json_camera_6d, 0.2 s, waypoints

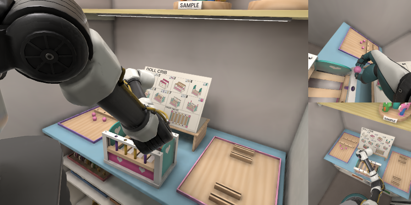R -130 58 911, -3 92 39, -71 -30 64, 18, tips 13 29 124, 24 62 126, 6 63 125, -10 40 60, -21 40 55. Base. Camera 601, 3 -92 -40
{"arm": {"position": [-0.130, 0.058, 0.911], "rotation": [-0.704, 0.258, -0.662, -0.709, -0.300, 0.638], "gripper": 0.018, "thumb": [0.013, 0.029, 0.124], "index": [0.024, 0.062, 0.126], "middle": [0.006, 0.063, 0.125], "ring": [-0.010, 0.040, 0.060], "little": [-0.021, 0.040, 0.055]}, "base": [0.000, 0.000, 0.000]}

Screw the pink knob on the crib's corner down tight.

{"arm": {"position": [-0.131, 0.058, 0.911], "rotation": [-0.949, 0.091, -0.301, -0.312, -0.385, 0.869], "gripper": 0.003, "thumb": [0.016, 0.043, 0.121], "index": [0.022, 0.053, 0.123], "middle": [0.006, 0.057, 0.123], "ring": [-0.010, 0.040, 0.059], "little": [-0.021, 0.040, 0.053]}, "base": [0.000, 0.000, 0.000]}
